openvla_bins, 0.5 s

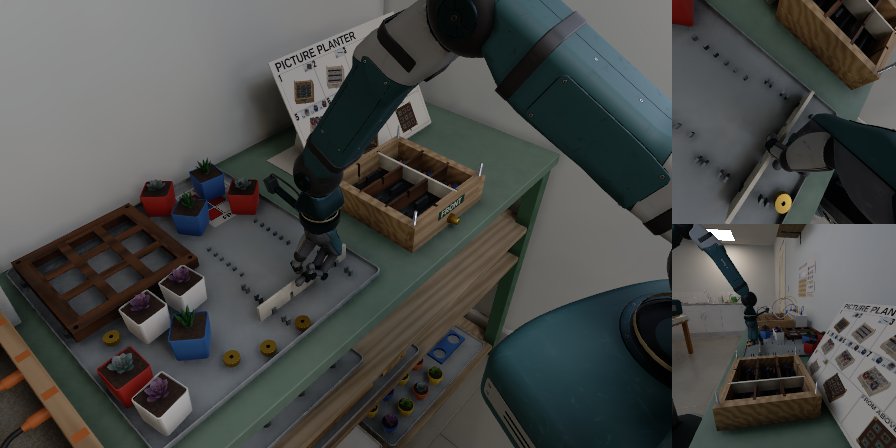R -60 106 940, -45 87 22, 61 11 79, 0, tips 48 63 107, 20 43 118, 5 34 78. Base. Camera 730, -1 -76 -65

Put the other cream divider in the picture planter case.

126 133 134 128 128 128 0 127 129 128 128 128 128 128 128 128 128 128 128
